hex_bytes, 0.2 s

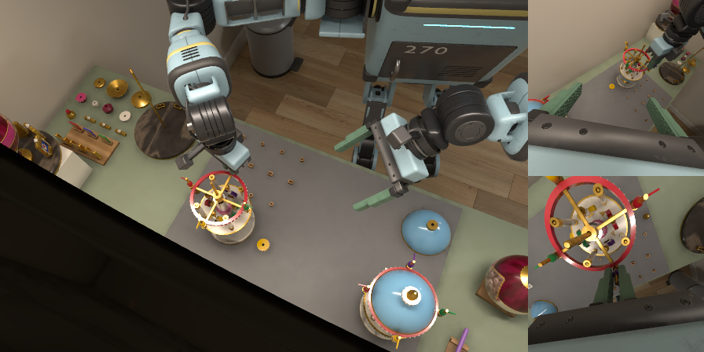R -154 826 400, -1 100 2, -74 -2 67, 11. L 94 684 304, -75 64 -16, -20 0 98, 110. Base. Camera 1051, -9 91 41, 100 9 0

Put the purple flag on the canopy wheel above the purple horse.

8017FB838800800800EE3800800800800800800000800800800
